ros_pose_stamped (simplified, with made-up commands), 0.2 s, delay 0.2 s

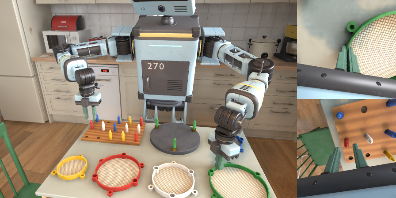R 376 -340 190, 0 0 -100, -2 100 0, 30. L 560 248 126, 0 0 -100, 86 50 0, 3. Base. Camera 1178 65 673, -90 -13 -41, -14 99 0
right_pose: {position: {x: 0.3763, y: -0.3402, z: 0.1902}, orientation: {x: 0.009, y: -1.000, z: -0.001, w: 0.001}}
right_gripper: {position: 0.0297}
left_pose: {position: {x: 0.5605, y: 0.2485, z: 0.1265}, orientation: {x: -0.499, y: -0.867, z: -0.001, w: 0.000}}
left_gripper: {position: 0.0030}
base: {forward: 0.0000, left: 0.0000, turn_left: 0.000}

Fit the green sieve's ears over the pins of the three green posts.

right_pose: {position: {x: 0.3764, y: -0.3401, z: 0.1903}, orientation: {x: 0.009, y: -1.000, z: -0.001, w: 0.001}}
left_pose: {position: {x: 0.5549, y: 0.2392, z: 0.1609}, orientation: {x: -0.473, y: -0.881, z: 0.000, w: 0.001}}
left_gripper: {position: 0.0003}
base: {forward: -0.0001, left: 0.0000, turn_left: 0.000}
